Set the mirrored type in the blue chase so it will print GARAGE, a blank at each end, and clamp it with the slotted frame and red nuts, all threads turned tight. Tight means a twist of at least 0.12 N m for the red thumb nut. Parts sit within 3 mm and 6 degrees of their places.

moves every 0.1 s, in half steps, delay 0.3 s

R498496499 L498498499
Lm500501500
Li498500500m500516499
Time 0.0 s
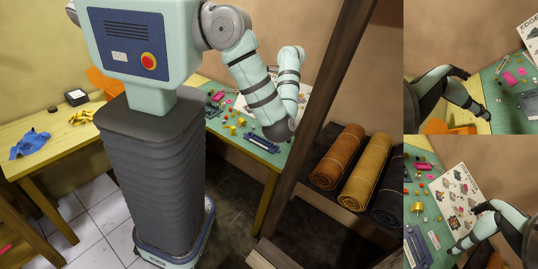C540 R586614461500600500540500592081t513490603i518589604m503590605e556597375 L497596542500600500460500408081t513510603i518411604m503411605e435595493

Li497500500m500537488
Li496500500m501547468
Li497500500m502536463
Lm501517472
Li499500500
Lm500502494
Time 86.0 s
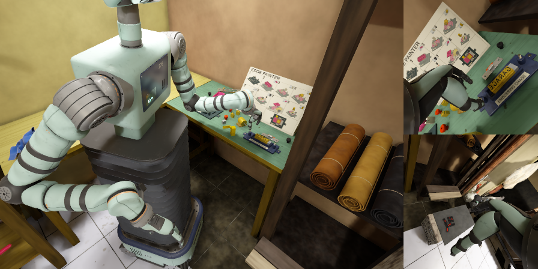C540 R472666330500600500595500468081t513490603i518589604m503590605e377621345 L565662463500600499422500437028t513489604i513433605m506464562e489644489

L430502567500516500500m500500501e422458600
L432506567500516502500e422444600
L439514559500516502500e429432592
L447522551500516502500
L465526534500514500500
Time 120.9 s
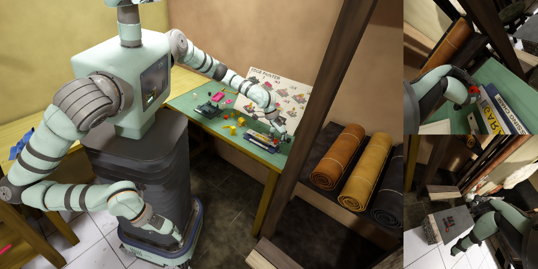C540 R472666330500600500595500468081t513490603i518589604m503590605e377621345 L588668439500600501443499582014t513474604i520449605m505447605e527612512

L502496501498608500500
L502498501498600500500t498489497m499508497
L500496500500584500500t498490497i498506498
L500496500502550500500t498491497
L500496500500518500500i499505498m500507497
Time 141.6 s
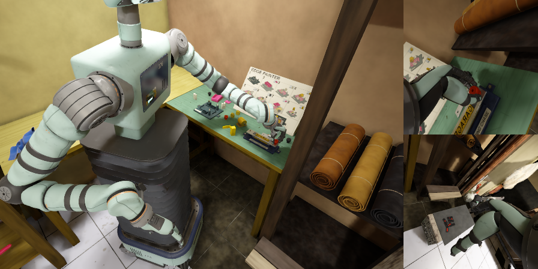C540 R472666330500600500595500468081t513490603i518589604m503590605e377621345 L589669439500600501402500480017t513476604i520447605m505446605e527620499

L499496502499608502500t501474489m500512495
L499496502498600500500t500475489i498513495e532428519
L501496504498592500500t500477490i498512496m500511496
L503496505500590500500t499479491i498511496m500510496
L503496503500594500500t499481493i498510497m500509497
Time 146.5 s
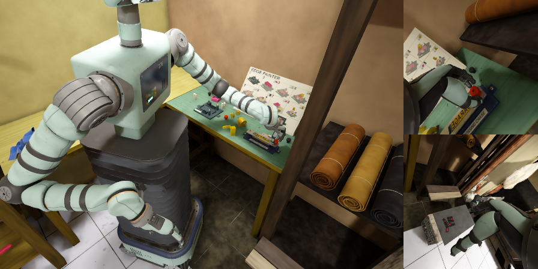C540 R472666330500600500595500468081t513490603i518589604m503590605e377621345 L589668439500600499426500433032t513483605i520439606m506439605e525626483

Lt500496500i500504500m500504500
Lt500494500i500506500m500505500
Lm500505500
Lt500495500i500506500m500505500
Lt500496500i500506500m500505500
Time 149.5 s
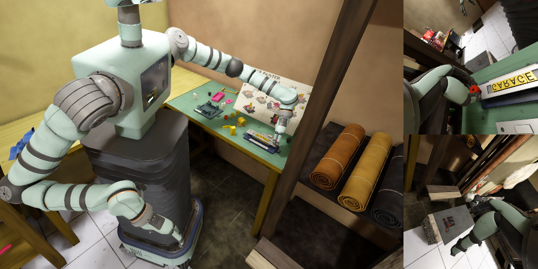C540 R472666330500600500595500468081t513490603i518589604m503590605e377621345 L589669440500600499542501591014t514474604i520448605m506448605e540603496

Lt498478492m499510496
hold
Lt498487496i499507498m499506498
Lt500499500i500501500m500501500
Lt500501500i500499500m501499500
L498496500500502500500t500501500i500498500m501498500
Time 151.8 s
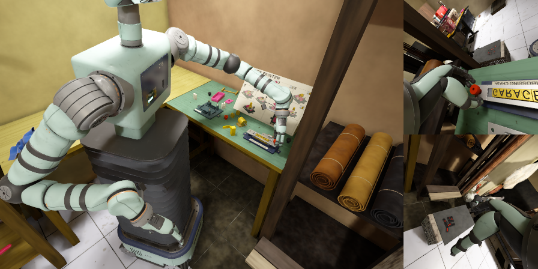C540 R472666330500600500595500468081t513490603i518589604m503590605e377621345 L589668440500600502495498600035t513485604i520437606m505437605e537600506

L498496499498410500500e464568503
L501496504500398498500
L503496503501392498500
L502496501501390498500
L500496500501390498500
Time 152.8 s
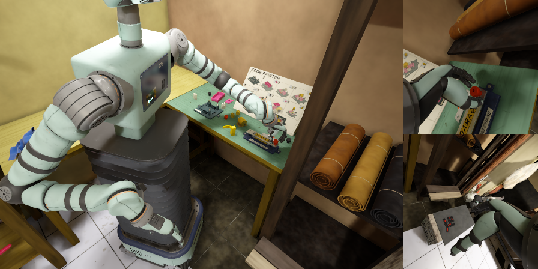C540 R472666330500600500595500468081t513490603i518589604m503590605e377621345 L589668440500600498407499463035t513485604i520437606m505437605e527621495

hold
hold
Lt500499500i500501500
Lt500495500i500506500m500505500
hold
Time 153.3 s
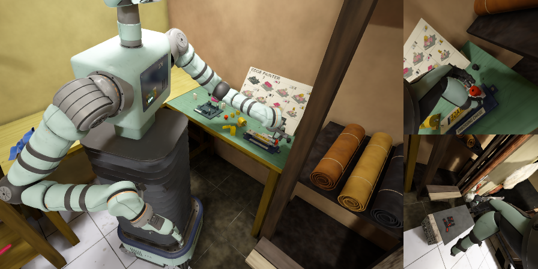C540 R472666330500600500595500468081t513490603i518589604m503590605e377621345 L589668440500600500429500429035t513485604i520437606m505437605e525626482

Lt500495500i500506500m500505500
Lt500496500i500506500m500505500
Lt500497500i500506500m500505500
Lt500497500i500506500m500505500
Lt499496500i500502500m500505500
Lm500501500
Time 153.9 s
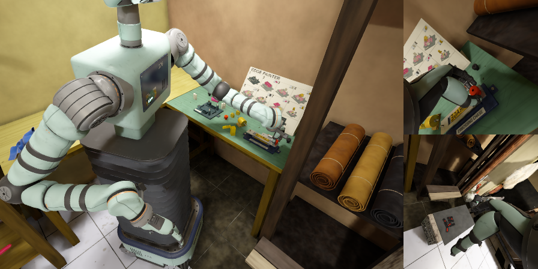C540 R472666330500600500595500468081t513490603i518589604m503590605e377621345 L588668440500600500429500429023t513479604i520444606m505443605e525626482

Lt500495499i499505499m500503499
Lt501487496i498510497m500506497
Lt502485495i498511496m500508496
Lt502484495i498512496m500510496
L498496500500528500500
L498496500500574500500t501482494
L499496502498600500500i498511496
L498496500498608500500t500480493i498512496m499509496e516440603
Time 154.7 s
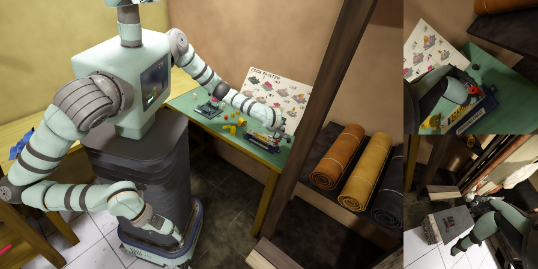C540 R472666330500600500595500468081t513490603i518589604m503590605e377621345 L589668440500600500429500429015t513476604i520449606m505448605e525626482

L498496499500610500500t498483494i498511496m499507497
L498496499499610502500t497481493i498513495
L496498499499610502500t496479492i498515494m500508496
L495498497499610502500t494480492
L496496499498604500500e534430506
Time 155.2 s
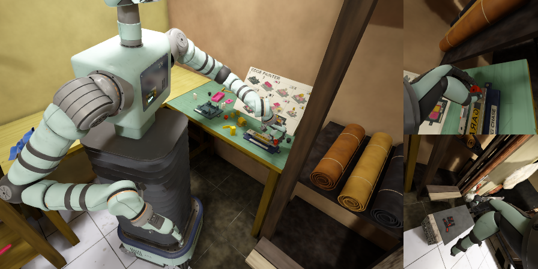C540 R472666330500600500595500468081t513490603i518589604m503590605e377621345 L589668440500600501401500510013t518475604i520448606m504450605e529614506

L499496502498592500500t491482493m501509496
L500494502498578500500
L500492500498548500500t486485494
L498494500498518500500
Lt483484494
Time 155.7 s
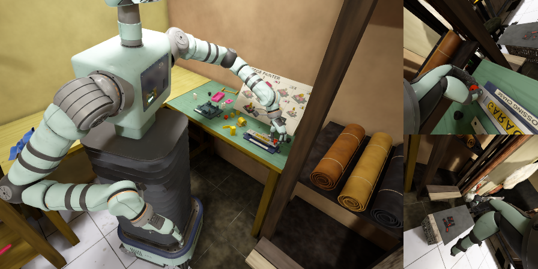C540 R472666330500600500595500468081t513490603i518589604m503590605e377621345 L589669440500600501459499591008t523470603i522449606m504451604e536598511

hold
Lt491489497i497510497m501505498
Lt496497499i499503499m500502499
Lt500501500i500499500m500499500
Lt499502500
Lt498503500i500499499m500498500
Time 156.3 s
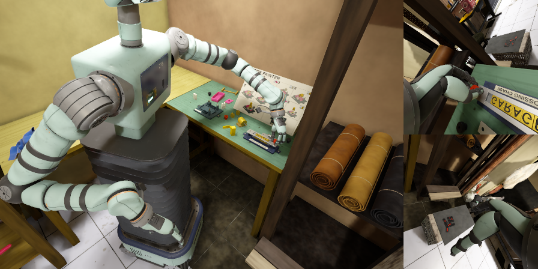C540 R472666330500600500595500468081t513490603i518589604m503590605e377621345 L589669440500600500472500596008t526470603i522448606m504452604e536599510

Lt498504500i500499499m500497500
Lt495508501i500493499m500491500
Lt491512501i499490499m501485500
Lt491509501i498492499m501485500
Lt492506501i498497500m502493501
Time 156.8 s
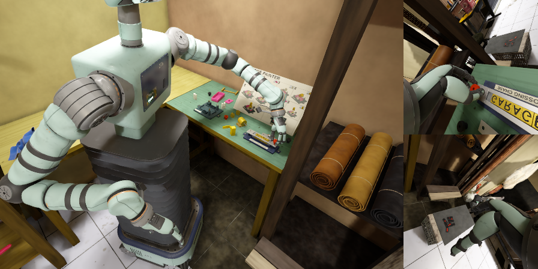C540 R472666330500600500595500468081t513490603i518589604m503590605e377621345 L589669440500600500473500596014t525473603i522444606m503450604e536599510

L498498500500492500500t495502501m502499501
L498498500500460500500m501502501
L498498500500432500500t498500500e497488519
L495496497500418500500m500501500e477532516
L496496499500406500500e466566503
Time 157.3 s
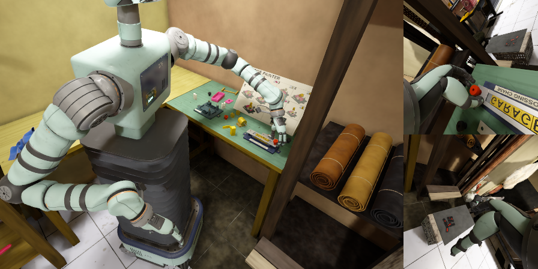C540 R472666330500600500595500468081t513490603i518589604m503590605e377621345 L589669440500600501466499594035t514484604i520437605m505436605e536598510

L502494501500418498500
L504494501499456496500
hold
L499498502
hold
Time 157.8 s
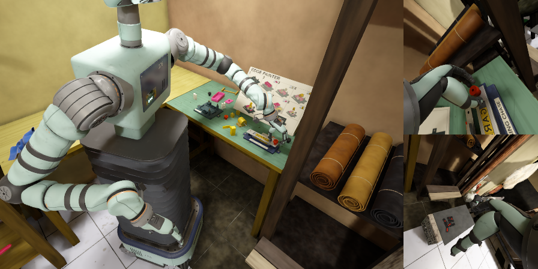C540 R472666330500600500595500468081t513490603i518589604m503590605e377621345 L588668439499600500412500548034t513484604i520437605m505437605e531606513

Lt500496500i500504500m500505500
L498498500
Lt500496500i500504500m500505500
Lt500496500i500504500m500505500
Lt500496500i500504500m500505500
Lt500496500i500504500m500505500
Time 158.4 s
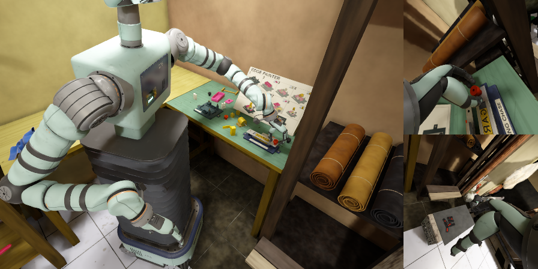C540 R472666330500600500595500468081t513490603i518589604m503590605e377621345 L588668440500600500411500546028t513481604i520440605m505441605e530607512

Lt500496500i500504500m500506500
Lt500501500i500504500m500506500
Li500504500m500500499
Li500505500
Lt500491498i499503499m500506497
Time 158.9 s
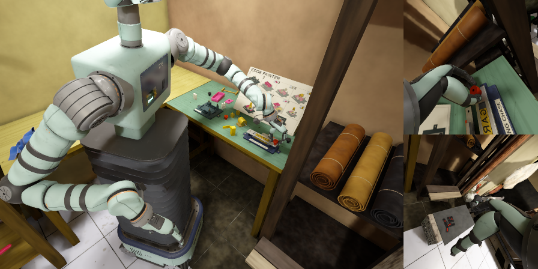C540 R472666330500600500595500468081t513490603i518589604m503590605e377621345 L589668440500600500411500546018t513477605i520446605m505447606e530607512

Lt501483496i499506498m500510497
Lt501482495i499507497m499511497
Lt501484495i499507497
L498496500500508500500
L498496500500524500500m500509496
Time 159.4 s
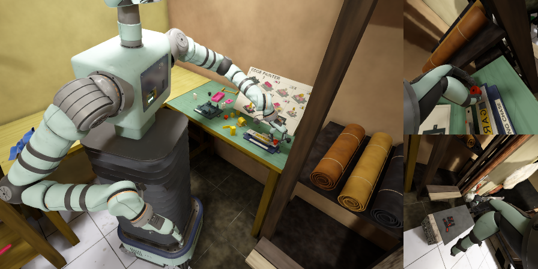C540 R472666330500600500595500468081t513490603i518589604m503590605e377621345 L589668440500600500411500546016t513476604i520448605m506448605e530607512

L498498500500538500500
L498498500500546500500
L498496500500548500500
L498496500500550500500t498484495i499508498m500510496
L496496501500550500500m500509496
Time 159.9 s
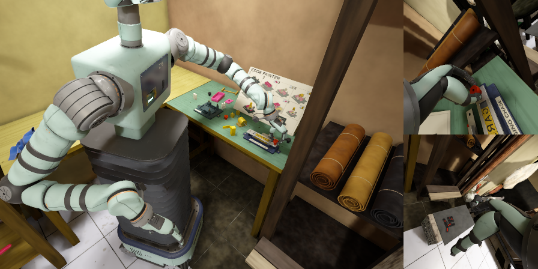C540 R472666330500600500595500468081t513490603i518589604m503590605e377621345 L589668440500600500423500564015t514475604i520448605m505449606e532603514

L496496499500550500500t496483494i498510497m500509496
L496496499500550500500t495481493i498512496m500510495
L496496499500552500500t493480492
L494496500500550500500t491480492
L493496498500548500500t489481492i499513495
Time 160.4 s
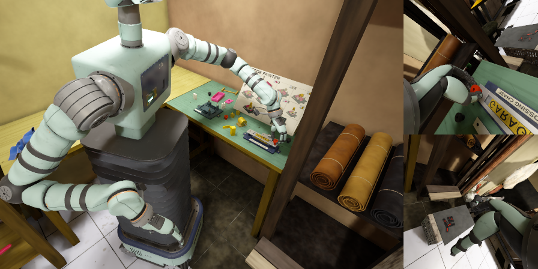C540 R472666330500600500595500468081t513490603i518589604m503590605e377621345 L589668440500600500456500590013t519474604i520447605m505451605e535598512

L494496500500538500500
Lt485481493m500506497
hold
hold
Lt495489497i499507498m500503499
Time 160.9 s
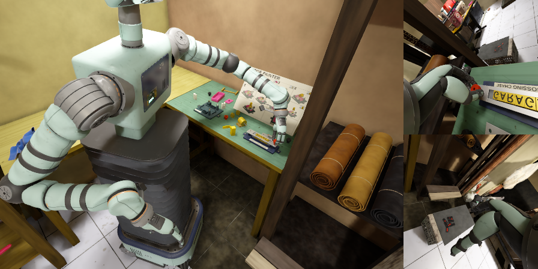C540 R473666330500600500595500468081t513490603i518589604m503590605e377621345 L589668440501600499496501600011t523473603i520446605m505454604e537601506

Lt501499500i500501500m500501500
L491496498t502501500i500499500m500499500
Lt501501500i500499500m501498500
Lt500502499i500498499m501497499
Li500497500m500496500
Lt497508500i500492500m500486501
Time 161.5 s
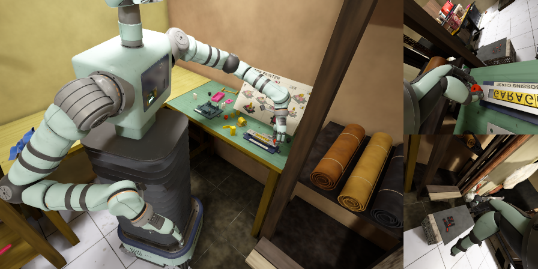C540 R472666330500600500595500468081t513490603i518589604m503590605e377621345 L589668440501600499497501600014t521476604i521444606m504453604e537601506

Lt495508501m501482501
Lt494506501i499496500m502483501
Lt495503500m501494500
Lm501500500
Lm500503500
L499498502502482500500t499500500
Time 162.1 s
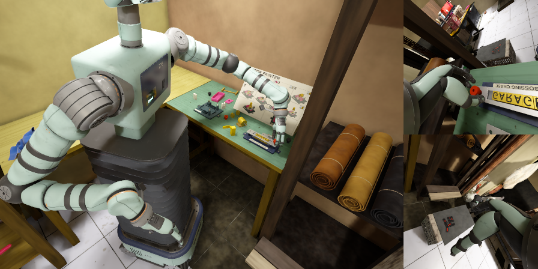C540 R472666330500600500595500468081t513490603i518589604m503590605e377621345 L588668440501600500498500600034t516483605i521437605m505436605e537602506

L499498502502440501500
L499496502502412500500
L496496499500410498500e487490530
L495496495496416501500e471540516
L500494498498444499500
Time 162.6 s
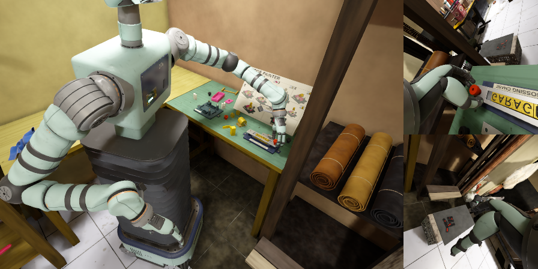C540 R472666330500600500595500468081t513490603i518589604m503590605e377621345 L589669440500600501477499597035t513484604i520437605m505437605e536600509

L503496503500476498500
hold
hold
Lt499499500i500502500m500501500
Lt499496500i500505500m500504500
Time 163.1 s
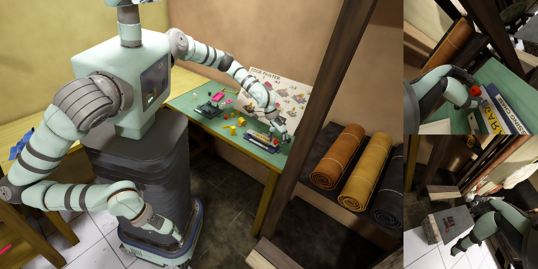C540 R472666330500600500595500468081t513490603i518589604m503590605e377621345 L588668440500600500426500567035t513484604i520437605m505437605e532603514

Lm500504500
Lt500496500i500505500m500504500
Lt500496500i500505500m500504500
Lt500496500i500505500m500504500
Lt500496500i500505500m500504500
